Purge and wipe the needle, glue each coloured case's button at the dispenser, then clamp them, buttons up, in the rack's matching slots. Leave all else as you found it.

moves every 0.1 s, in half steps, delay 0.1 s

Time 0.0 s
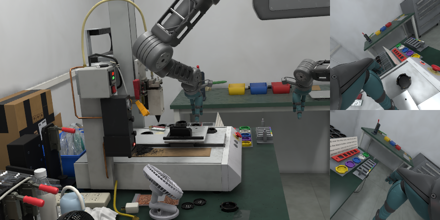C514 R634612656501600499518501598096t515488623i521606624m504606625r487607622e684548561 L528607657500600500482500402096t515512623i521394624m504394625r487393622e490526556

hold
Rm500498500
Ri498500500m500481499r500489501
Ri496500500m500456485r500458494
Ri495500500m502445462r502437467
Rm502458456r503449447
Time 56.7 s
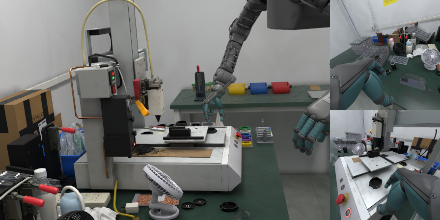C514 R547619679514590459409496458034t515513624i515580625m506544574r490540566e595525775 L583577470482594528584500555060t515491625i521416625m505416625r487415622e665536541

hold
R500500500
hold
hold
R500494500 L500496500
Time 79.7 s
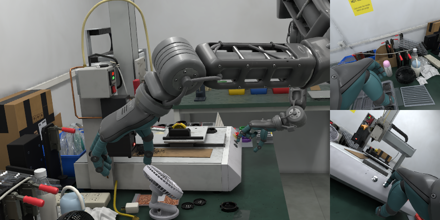C514 R575634634448585509419447525042t515507624i515586626m507543574r490540566e640530666 L480564424499595532600500503060t515491625i521416625m505416625r487415622e587523442

R500500500
Ri500499500
hold
hold
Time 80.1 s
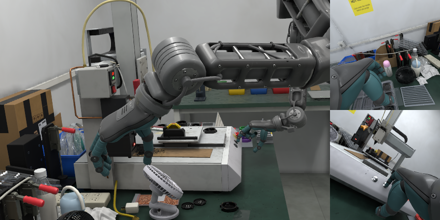C514 R575634634448585510419447525042t515507624i515586625m507543574r490540566e640530666 L480564424499595532600500503060t515491625i521416625m505416625r487415622e587523442

hold
hold
R508492498
R520478496
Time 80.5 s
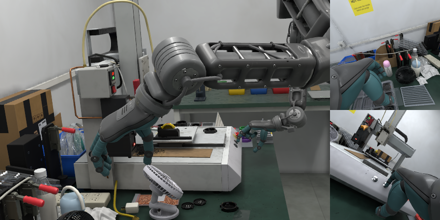C514 R575634634448585509419447525042t515507624i515586625m507543574r490540566e640530666 L480564424499595532600500503060t515491625i521416625m505416625r487415622e587523442

R528456496
R526442496
R514458498
R504484500
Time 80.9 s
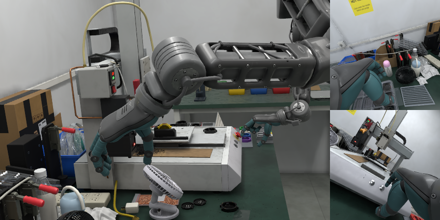C514 R580625633448585510418448525042t515507624i515586625m507543574r490540566e645524671 L480564424499595533600500503060t515491625i521416625m505416625r487415622e587523442

hold
R500500500
hold
hold
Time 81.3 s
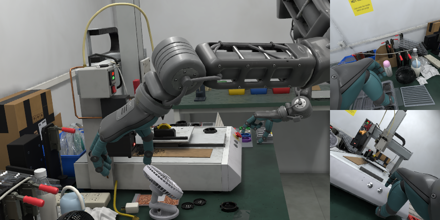C514 R580625633448585510419448525042t515507624i515586625m507543574r490540566e645524671 L480564424499595532600500503060t515491625i521416625m505416625r487415622e587523442

R500500500
hold
hold
hold
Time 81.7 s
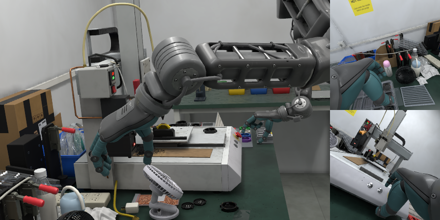C514 R580624633448585509419447525042t515507624i515586625m507543574r490540566e645524671 L480564424499595532600500503060t515491625i521416625m505416625r487415622e587523442

hold
hold
hold
hold
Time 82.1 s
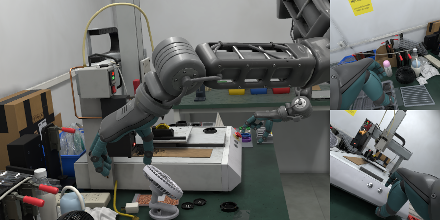C514 R580624633448585509419447525042t515507624i515586625m507543574r490540566e645524671 L480564424499595532600500503060t515491625i521416625m505416625r487415622e587523442

hold
hold
hold
R496486498504490498500t500502500i500497500
